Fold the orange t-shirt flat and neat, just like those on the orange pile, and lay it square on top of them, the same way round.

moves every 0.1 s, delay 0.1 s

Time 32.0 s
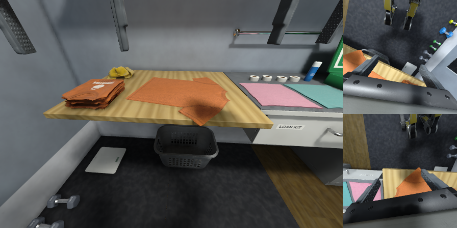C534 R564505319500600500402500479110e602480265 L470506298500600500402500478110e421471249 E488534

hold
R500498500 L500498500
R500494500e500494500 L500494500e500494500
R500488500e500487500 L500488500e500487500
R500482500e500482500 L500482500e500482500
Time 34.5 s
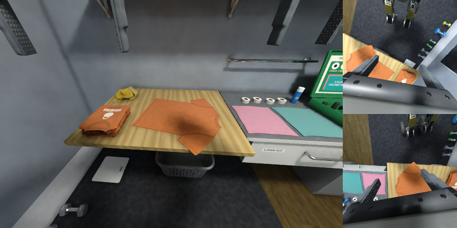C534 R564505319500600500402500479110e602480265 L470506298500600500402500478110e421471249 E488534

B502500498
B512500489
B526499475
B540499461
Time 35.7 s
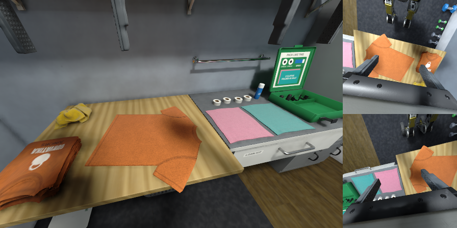C534 R564505319500600500402500479110e602480264 L471506298500600500402500478110e421471247 E488534

R499498498 L499499497
hold
hold
hold
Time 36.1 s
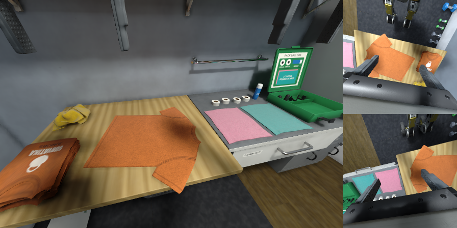C534 R564505319500600500402500479110e602480265 L471506298500600500402500478110e421471249 E488534

hold
hold
E506505
E522519
E538534
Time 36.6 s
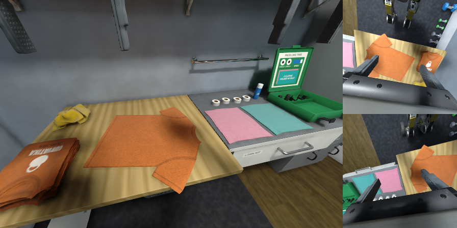C535 R566505319500600500402500480110e602480264 L471505298500600500402500480110e421471250 E489535

E542538
E530527
hold
hold
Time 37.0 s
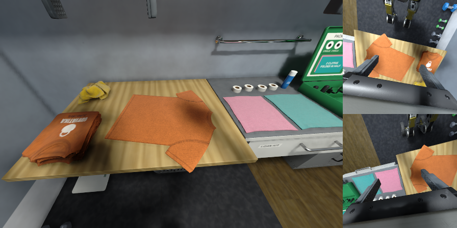C542 R578502310500600500400500494110e606477250 L482503303500600500400500494110e425468263 E497542

hold
hold
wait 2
R500499500 L500499500
R500494500e500494500 L500494500e500494500
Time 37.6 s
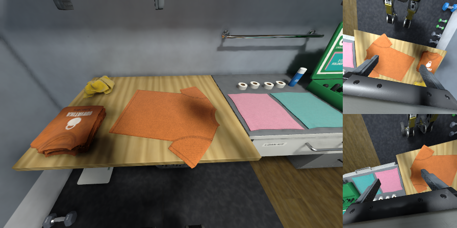C543 R580501308500600500400500496110e607477249 L483502304500600500400500496110e426468265 E498543

R500486500e500485500 L500486500e500485500
R500478500e499479500 L500478500e500479500
R500474500e498477501 L500474500e502478500
R500476500e498478501 L500476500e501479500
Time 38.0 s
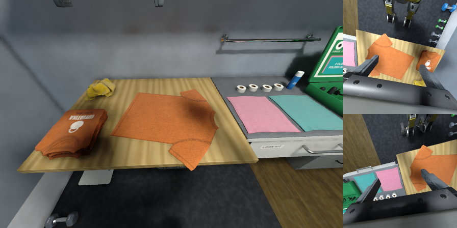C543 R580500308500600500400500496110e606476249 L483501304500600500400500496110e427468265 E498543

R500479500e500480500 L500479500e500480500
R500481500e501480500 L500481500e500480500
R500486500e503482499 L500486500e498480500
R500494500e503490499 L500494500e498488500
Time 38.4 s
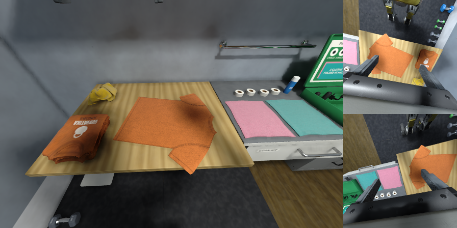C543 R579500308500600500400500496110e606477249 L483501304500600500400500496110e427469265 E498543

L500499500
hold
hold
hold
L498506502500503500500
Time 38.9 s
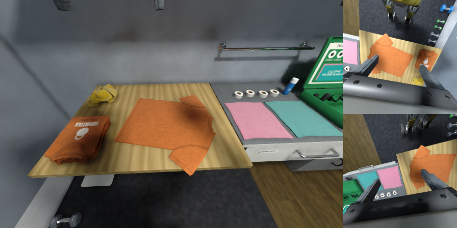C543 R579502308500600500400500496110e607477249 L483503304500600500400500496110e426468265 E498543

L495512504500506500495
L493516506500507500500
L492519507500509500496
L491521507500510500500
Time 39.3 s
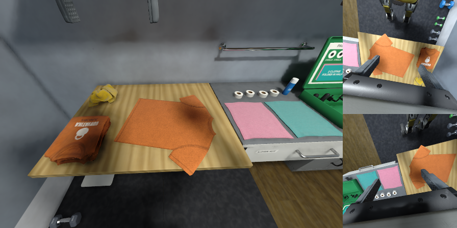C543 R579502308500600500400500496110e607477249 L481507305500600500400500503105e423470266 E498543

L491523508500511500496
L490525509500512500500e488510507
L488528510500513500495e487511507
L487530510500513500500e486514508
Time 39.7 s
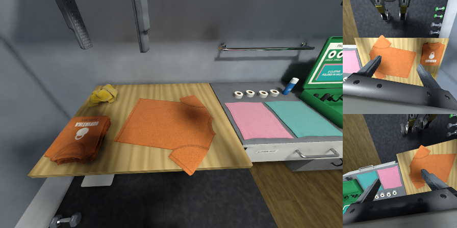C543 R579502308500600500400500496110e607477249 L477519309500600500403500523092e416476271 E498543

L487531511500514500495e486516509
L487533512500515500500e486517510
L486534512500516500494e486518510
L485535512500517500500e486519509
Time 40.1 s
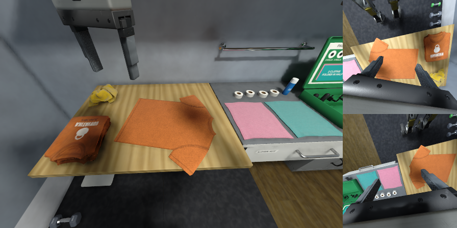C543 R579502308500600500400500496110e607477249 L472531314500600500409500541087e412481274 E498543

L485537513500517500494e487520509
L485538513500517500500e488520508
L484538513501518500494
L484538513501518500500
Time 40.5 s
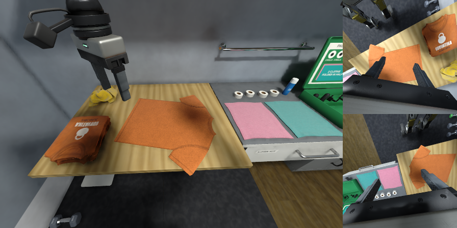C543 R579502308500600500400500496110e607477249 L465547319500600499422500563075e406490278 E498543

L484539514500518500494
L484539514500518500500e492520507
L484538514500518500494e494518506
L484537513501518500500
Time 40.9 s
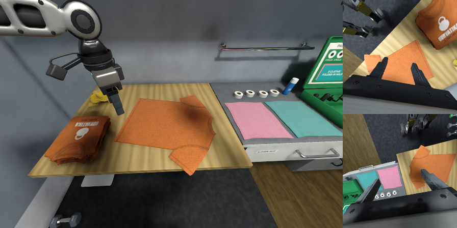C543 R579502308500600500400500496110e607477248 L458565325500600500443500582063e402500281 E498543

L485537513501517500495
L485536513500516500500
L486535512500516500495
L487533512501516500500e499515505
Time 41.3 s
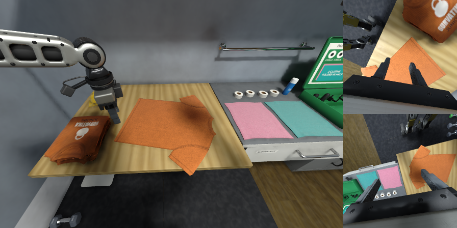C543 R579502308500600500400500496110e607477249 L450583332500600500469501595047e399511285 E498543

L487532511501515500496
L488530510500514500500
L488528510500513500496
L489526510501512500500
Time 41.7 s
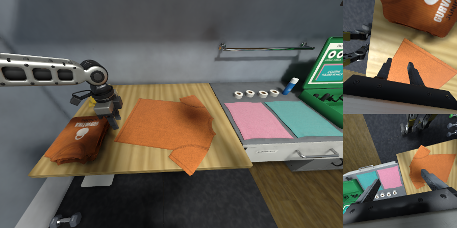C543 R579502308500600500400500496110e607477249 L445597336500600500491500600039e399518287 E498543

L490524508500511500497
L491521508500510501500
L492519507501509501500
L493517506501508500500e502506502
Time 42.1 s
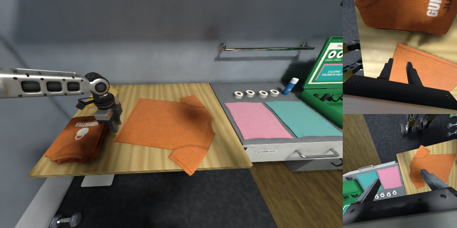C543 R579502308500600500400500496110e607477248 L441607340500600500508500600036e400524288 E498543

L494514505500507500500
L497508503
L499503500500501500497
L500499500500500500497
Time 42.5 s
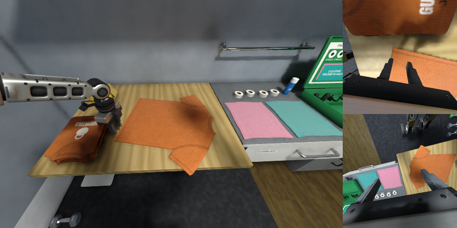C543 R579501308500600500400500496110e606477249 L439612342500600500516500599035e400525289 E498543

hold
hold
hold
L500500500
R499501500500501501500
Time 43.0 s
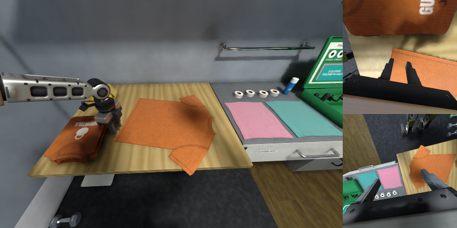C543 R579501308500600500400500496110e606477249 L439611342500600500516500599033e400525289 E498543

R498503501501503503500
R497504502502505506500
R496505502502507509500e507503493
R494507502502508512500e508504491
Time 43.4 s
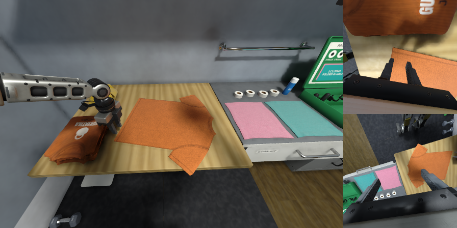C543 R578503309492600503400491503110e609478247 L439611342500600500516500599033e400525289 E498543

R492508503502510514500e510508491
R490508504502513517500e512511491
R487507505501516520500e514513490
R485505506500517523500e515515490
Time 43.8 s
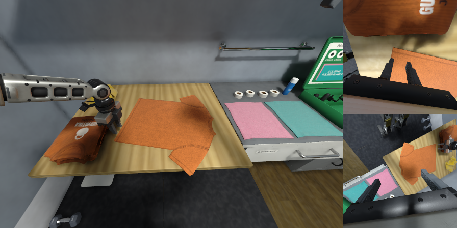C543 R574507311468594509408467522110e614483243 L439612342500600500516500599033e400525289 E498543

R483503506498519526500e515518489
R481500507496521530500e516520489
R480496508493521533500e516523490
R480492510490522536500e516525491
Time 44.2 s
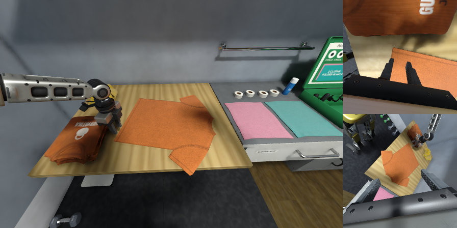C543 R566507313439577518436438545110e619489239 L439612342500600500516500599033e400525289 E498543

R481488511485523539500e516528492
R484484512481522542500e516530494
R487482514477520544500e515533497
R491482517472518546500e513534499
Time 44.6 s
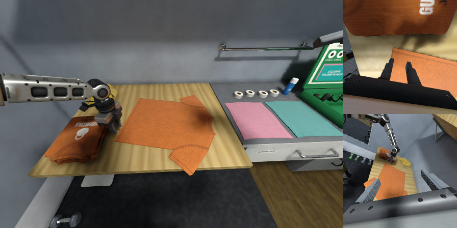C543 R558500319410530531506437578110e627504236 L439612342500600500516500599033e400525289 E498543

R495483520467516548500e512537502
R498487522462513549500e510538505
R500494524458510550500e507538509
R500503528454506550500e506538511
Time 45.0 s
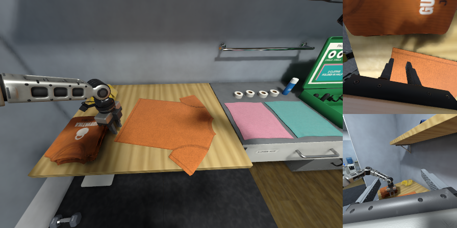C543 R557495327411488544545498589110e631516237 L439612342500600500516500599033e400525289 E498543

R497514530451503548500e502536518
R492526531449500545500e499535521 Le501500500
R486536530450499540500e497531524
R478542526453498534500
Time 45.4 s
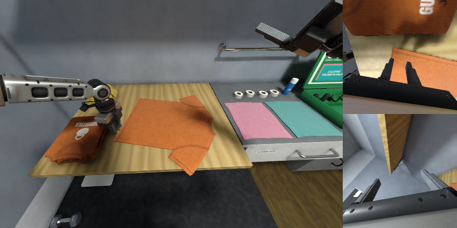C543 R554504340429472564517582554110e632533244 L439612342500600500516500599033e400526289 E498543

R472547521455497527500
R468550515458497521500
R466551508460497516500
R463553501461497511500e491503527
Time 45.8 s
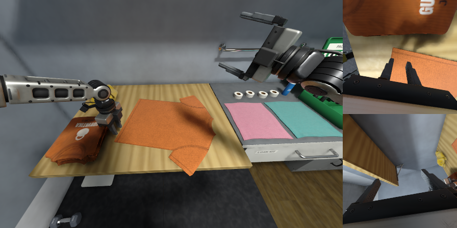C543 R541525348433493574479597491110e629542256 L439613342500600500516500599033e401526289 E498543

R461553495462498507500e491496528
R462553488463499503500e489495528
R466554481464500500500e487493527
R472553476466501496500e488489525
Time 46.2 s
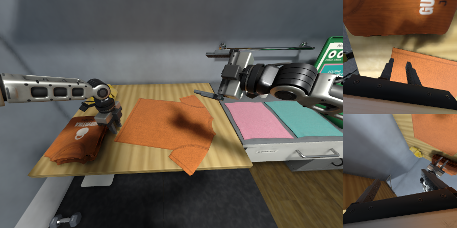C543 R523550344431532565471570435110e623540271 L439612342500600500516500599033e400526289 E498543

R479551473469502493500e488487523
R486549471471503490500e487486522
R494546471474505488500e485485521
R502541471477506486500e486482519
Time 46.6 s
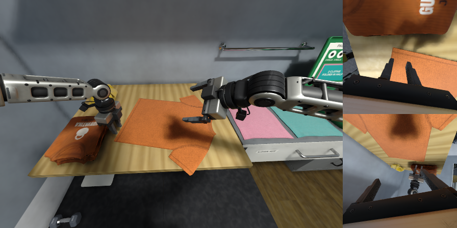C543 R517569333439562549474543413110e618536278 L439612342500600500516500599033e400526289 E498543

R509537472479507484500e487481516 Le500500500
R514532474482507483500e486481515
R518527477485508483500e489481512
R522523479488508484500e489482509
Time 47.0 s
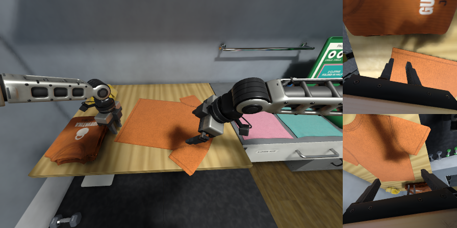C543 R521585321461586532472522407110e613529286 L439612342500600500516500599033e400526289 E498543

R524518482490508484500e489483508
R523513485492508485500e491484507
R522511487493507487500e492487505
R520508489495506488500e494488504
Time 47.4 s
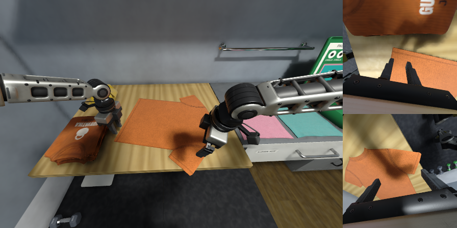C543 R531592314486596523465516408110e608521289 L439612342500600500516500599033e400525289 E498543

R518505492496505490500e494490503
R514503494497504492500e496491502
R510502496498503494500e496494502
R506501497499502496500e497497502
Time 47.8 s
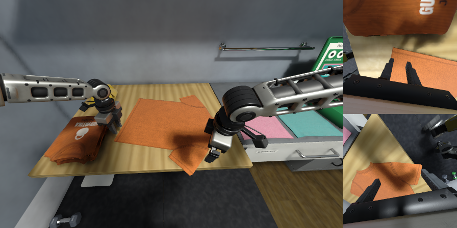C543 R539594310501598517460517410110e605516290 L439612342500600500516500599033e400525289 E498543

Re499499501
hold
hold
hold
R496505499502498499500 L500503500
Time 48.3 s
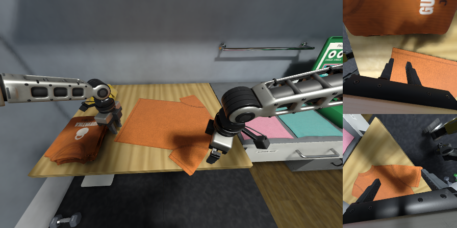C543 R540594310503598517459517410110e605516291 L439612342500600500516500599033e400525289 E498543

R493511497504497499500 L499505500
R490514496505496498500 L499507500
R490514496506496497500 L499508500
R489516496507495497500 L499508500
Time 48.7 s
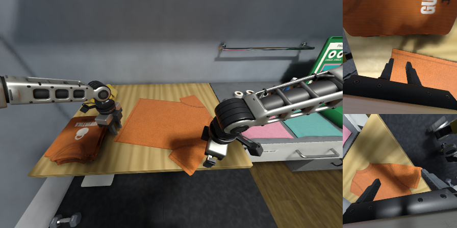C543 R536599309505597523464523410110e601517294 L438614342500600500516500599033e401526289 E498543

R488517496507495497500 L499508500
R488517495507495497500 L499509499
R487517494507494497500 L498510499
R487517494507494497500e472513514 L498510500
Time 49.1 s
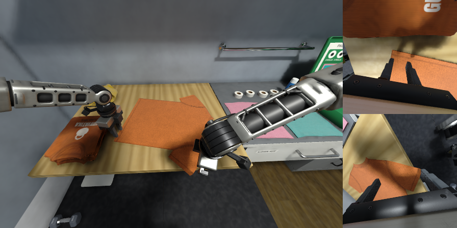C543 R531606307507594534473535410110e592522301 L438618341500600500516500599033e401528290 E498543

R488517495507495497500e472512513 L499509500
R488515496507495498500e475515510 L499508499
R488514496506495498500 L499507499
R490514496505496498500 L499507500
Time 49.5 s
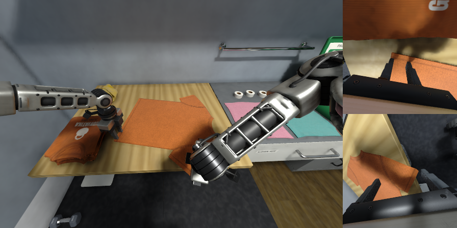C543 R526613304507589544482545413110e580528306 L437622341500600500516500599033e401531290 E498543

R492512497505497498500 L499506501
R496512501503498498500 L500505500
R499513506 L500503500
R501515509 L500503500
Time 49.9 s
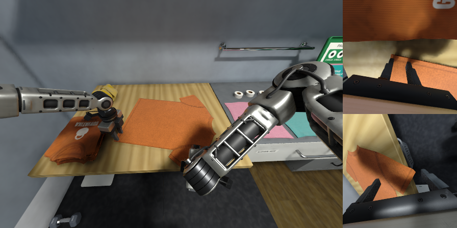C543 R523619304508586550486550415110e572534308 L437624341500600500516500599033e402532290 E498543

R502517510e507512498 L500504500
R502518511e511518496 L500504500
R502518511e514522494 L500504500
R502516510e513519494 L501504500
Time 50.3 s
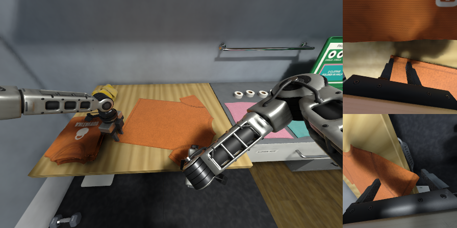C543 R524628309508587549486550414110e576543306 L437626341500600500516500599033e402533291 E498543

R502512508e508512496 L500504500
R501506504
R500502501
hold
